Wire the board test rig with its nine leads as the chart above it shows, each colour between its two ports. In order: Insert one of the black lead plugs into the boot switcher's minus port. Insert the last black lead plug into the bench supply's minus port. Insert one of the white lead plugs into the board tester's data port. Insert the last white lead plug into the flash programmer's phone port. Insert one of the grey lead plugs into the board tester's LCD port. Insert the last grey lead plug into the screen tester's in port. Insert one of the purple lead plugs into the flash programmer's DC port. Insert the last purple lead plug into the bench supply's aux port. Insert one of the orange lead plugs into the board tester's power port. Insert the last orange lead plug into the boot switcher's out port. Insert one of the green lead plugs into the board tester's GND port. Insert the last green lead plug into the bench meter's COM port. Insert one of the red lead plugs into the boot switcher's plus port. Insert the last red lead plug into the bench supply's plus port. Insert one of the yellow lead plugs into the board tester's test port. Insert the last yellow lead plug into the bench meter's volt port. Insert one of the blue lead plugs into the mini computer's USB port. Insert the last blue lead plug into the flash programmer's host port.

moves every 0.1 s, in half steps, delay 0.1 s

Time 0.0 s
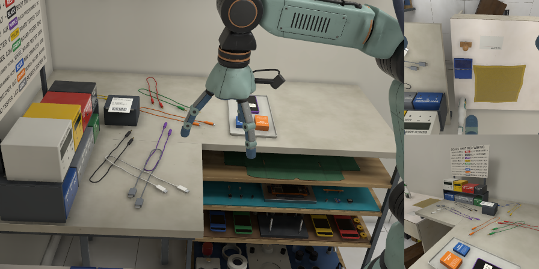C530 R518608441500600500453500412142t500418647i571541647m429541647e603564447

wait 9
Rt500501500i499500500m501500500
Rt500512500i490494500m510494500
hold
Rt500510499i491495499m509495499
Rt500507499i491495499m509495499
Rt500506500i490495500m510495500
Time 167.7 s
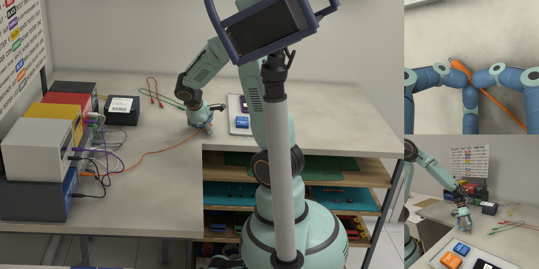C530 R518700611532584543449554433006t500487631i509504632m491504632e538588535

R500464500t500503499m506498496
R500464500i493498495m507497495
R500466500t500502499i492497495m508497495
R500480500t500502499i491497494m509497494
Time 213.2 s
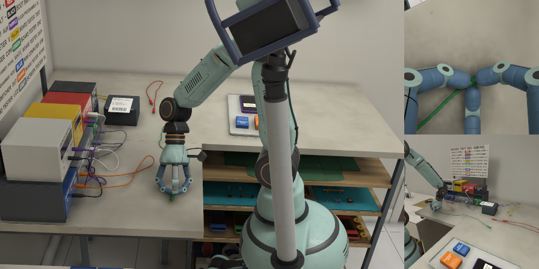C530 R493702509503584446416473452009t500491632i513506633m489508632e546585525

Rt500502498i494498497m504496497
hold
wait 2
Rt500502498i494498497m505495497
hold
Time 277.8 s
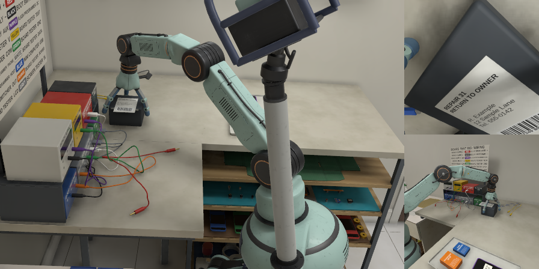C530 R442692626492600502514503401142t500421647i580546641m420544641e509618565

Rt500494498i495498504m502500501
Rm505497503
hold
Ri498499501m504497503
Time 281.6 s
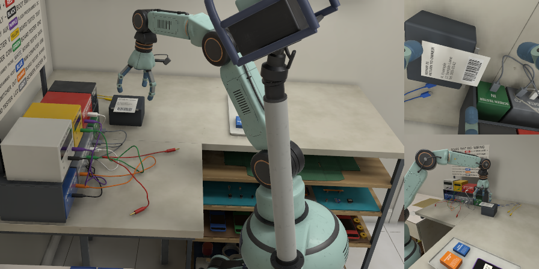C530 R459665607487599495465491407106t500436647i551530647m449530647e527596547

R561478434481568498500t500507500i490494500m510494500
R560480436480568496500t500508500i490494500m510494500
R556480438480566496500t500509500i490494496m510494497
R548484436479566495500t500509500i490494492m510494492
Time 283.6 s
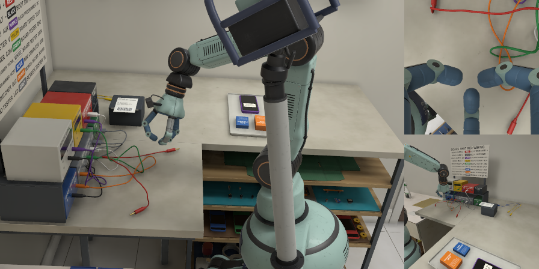C530 R479673526474590464482532593021t500481632i515509632m485509632e568582515

R492528412472558480500
R492528408471558479500
R491530406471556479500
R493534419475546481500
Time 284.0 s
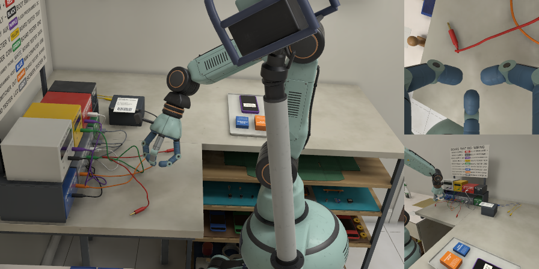C530 R477680506471586459529549582023t500481633i517510633m483510633e570582520

R494536438479536486500
R494538465487524491500
R496534488493512495500
R499522498
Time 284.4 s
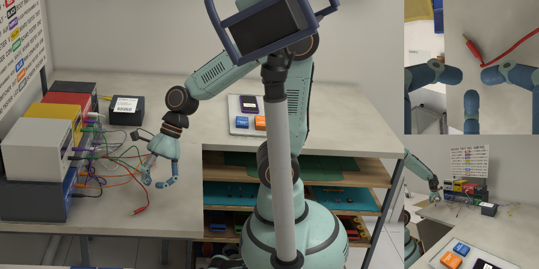C530 R476688497470584456548554570023t500481633i517510633m483510633e564582523

R500508500498502501500
hold
hold
R502518499500498500500
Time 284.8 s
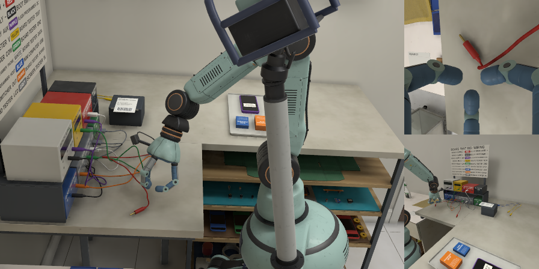C530 R476689497469584455548554569023t500481633i517510633m483510633e564582523

R506536499500496500500
R504540496500496500500
R498538492
R488530486
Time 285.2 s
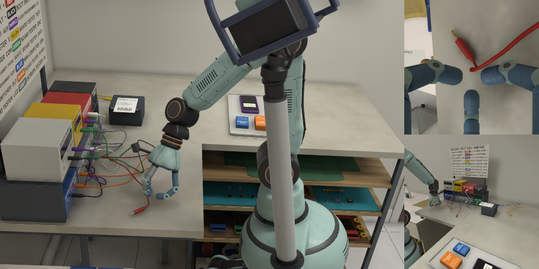C530 R476697496470584455547554570023t500481633i517510633m483510633e557583524

R482524482
R482520482
R483518484
R486518489
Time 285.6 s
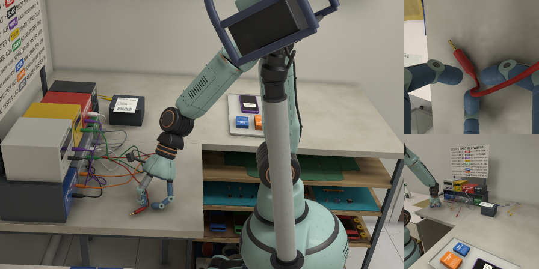C530 R473702493470584455547554570023t500481633i517510633m483510633e549584524

R489518492
R495516494500498500500
Rm500503501
Ri502503503m500504502
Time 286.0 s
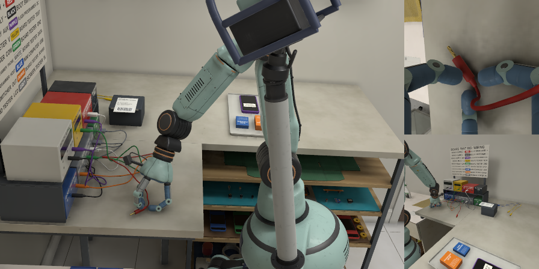C530 R472703492471585455546553571020t500481633i515507631m483506631e547584524

Ri502504503m500505502
Rt500506500i498501503m504502502
Ri498501502
Rt500505500i497500502m504501501
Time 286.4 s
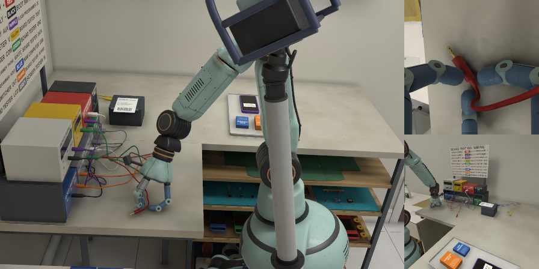C530 R472703492471585456546553571016t500485633i515506632m484506632e547584524

Rt500499500i496500501m505501501
Rt500499500i496500501m505501501
Ri496500501m505501501
Rt500499501i495500501m505501501
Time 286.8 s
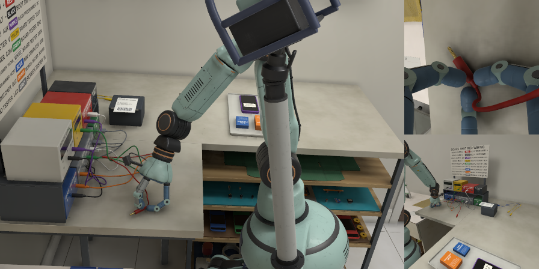C530 R471703492471584455546553571011t500485632i512503632m487503632e547584524

Ri495500501m505501501
Ri497502500m505501500
Ri498502500m502503500
Rt500503499i494500497m506501497
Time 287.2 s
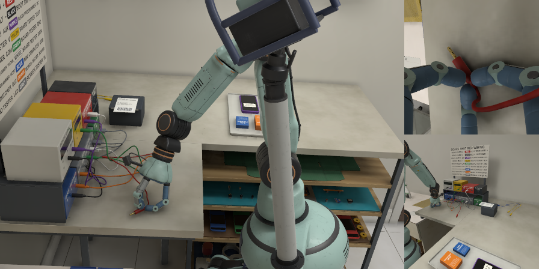C530 R471703492470584455546554571009t500484632i510502633m489502632e547584524

hold
hold
Rt500503499i493499496m507500497
hold
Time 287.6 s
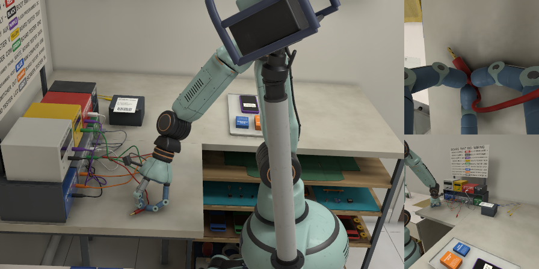C530 R471703492470584455546554571008t500486631i510502632m489502632e547584524

Rt500503499i491498495m508499496
hold
Rt500504499i490498494m509499495
Ri489498493m510498494
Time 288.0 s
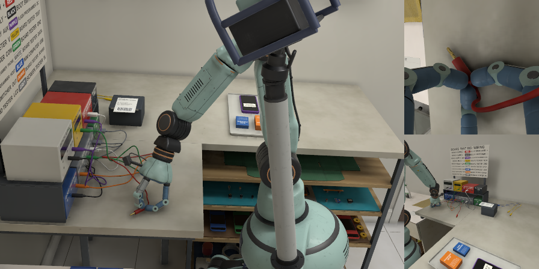C530 R471703492470584455546554571006t500487630i510502632m490502632e547584524

hold
Rt500504499i488497492m512497493
R497504495
R497498495t500504499i487496492m513497492
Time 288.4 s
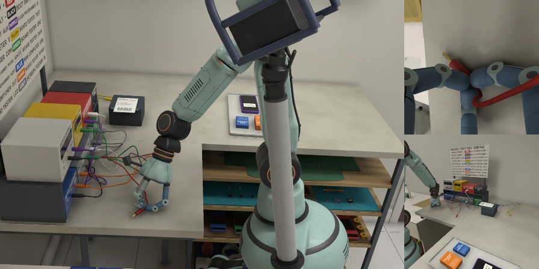C530 R471703492471584455546554571004t500489629i509502632m490502632e547584524

R498488496t500504499i487496491m513496490
R502476499t500505499i487495491m513496491
R503468501t500505498
R500464500i486494490m514496490
